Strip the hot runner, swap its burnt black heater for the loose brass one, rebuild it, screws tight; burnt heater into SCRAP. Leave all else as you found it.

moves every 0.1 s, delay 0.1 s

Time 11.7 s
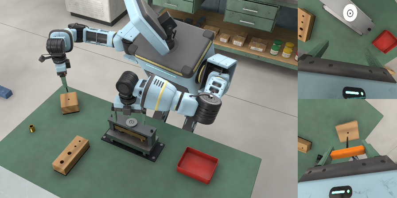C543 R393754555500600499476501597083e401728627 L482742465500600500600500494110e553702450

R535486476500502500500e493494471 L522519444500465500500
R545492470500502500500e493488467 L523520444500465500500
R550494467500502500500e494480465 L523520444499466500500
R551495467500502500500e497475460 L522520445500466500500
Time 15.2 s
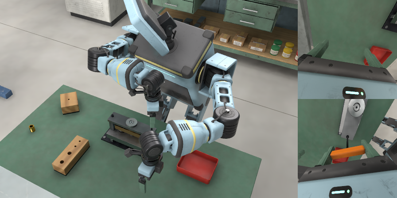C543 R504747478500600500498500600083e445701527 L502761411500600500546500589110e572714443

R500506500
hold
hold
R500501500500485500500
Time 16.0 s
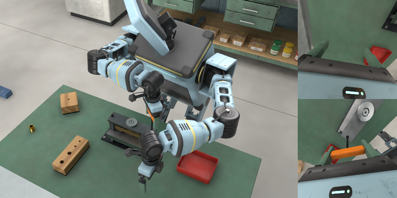C543 R504748478500600500458500591083e445704526 L502761411500600500546500589110e572714443

R500499500500447500500
R500499500501447500500
R500499500501447500500e501506498
R500499500500447499500e501500499
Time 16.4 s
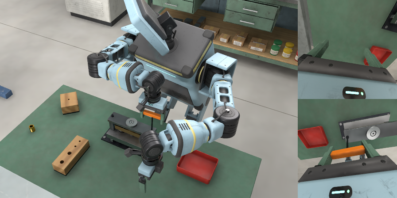C543 R504748478500600500405500532083e445708525 L502761411500600500546500589110e572713443

R500499500500447499500e499494502
R500499500500447500500e500496501
R500499500500446500500
R500499500500446500500e500503499
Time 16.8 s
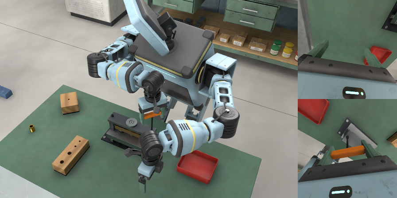C543 R504748478500600500412500453083e445707525 L502761412500600500546500589110e572714443

R500500500500447500500e501497500
R500500500500447500500e499494502
R500500500501447500500
R500500499501447500500e499504500
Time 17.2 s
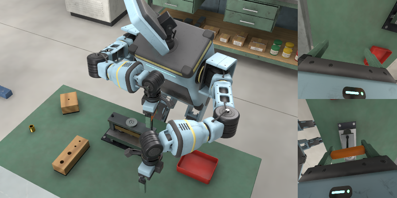C543 R504748478500600500474500404083e445707525 L502761412500600500546500589110e572713443

R500500500500447499500
R500500500500447499500e498497502
R500500499500446499500e499494502
R500500499501446500500
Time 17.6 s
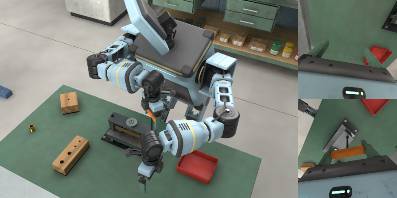C543 R504748478500600500552500415083e445708525 L502761411500600500546500589110e572713443

R500500499500447500500e501505498
R500500500500447499500e499501500
R500500500500447499500e499494502
R500500499500447500500
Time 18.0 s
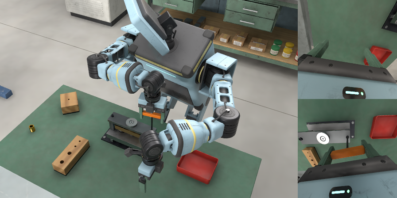C543 R504748478500600500598500480083e445708525 L502761411500600500546500589110e572713443

R500499499500450500500e501501499
R500496499500469500500
R500494500500493500500
R500496500499521500500
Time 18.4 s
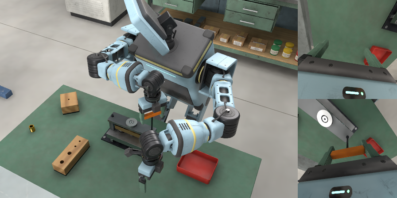C543 R504747478500600500589500545083e445707525 L502761411500600500546500589110e572713443

R500498500499543500500
R500499500500552500500e501491502
R500500501500553500500
R500500501500554500500
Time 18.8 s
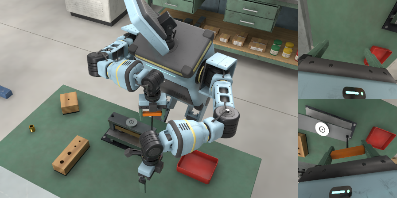C543 R504746478500600500600500494083e445705525 L502761411500600500546500589110e572713443

R500500500500554500500e500491503
R500500500500553501500
R500499500499553501500
R500500500499554500500e500489504
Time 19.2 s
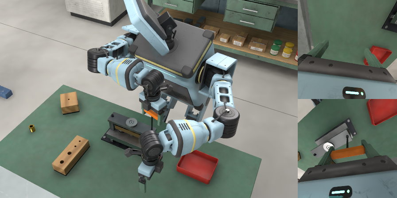C543 R504746478500600500563500423083e445702526 L502761411500600500546500589110e572713443

R500500500500554500500
R500500500500553500500
R501500500500553500500e503488504
R500499500500553500500
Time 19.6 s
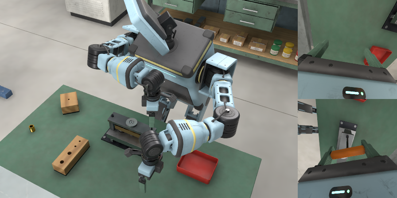C543 R504746478500600500487500401083e446698528 L502761411500600500546500589110e572713443

R500499500499552501500e501495502
R500500500499552501500
R500501500500553500500e503489504
R500500500500553500500
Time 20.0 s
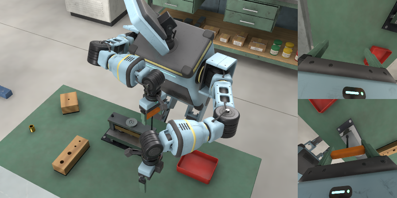C543 R504746478499600500419499441083e447694529 L502761411500600500546500589110e572713443

R500499500499553500500
R500500500499554500500e505487505
R500500500500554500500
R500499500500554500500e507485506
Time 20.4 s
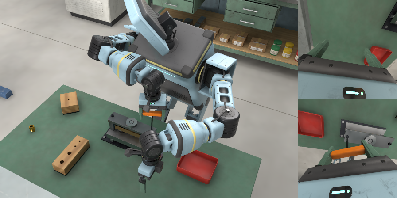C543 R504746478500600500402500519083e449688531 L502761411500600500546500589110e572713443

R500500500500553500500
R500500500499553501500
R500500500499554501500e510485507
R500500500500554500500
